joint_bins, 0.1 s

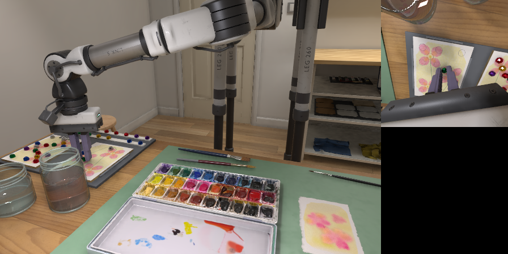R joints 3 89 104 80 88 76 81, 672 -397 33, -1 0 -100, 28 -96 -1, 13. Torso joints 627. Base. Camera 1180 48 350, -88 -28 -37, -29 96 -3

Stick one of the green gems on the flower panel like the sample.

128 127 128 127 128 128 128 0 128 128 128 128
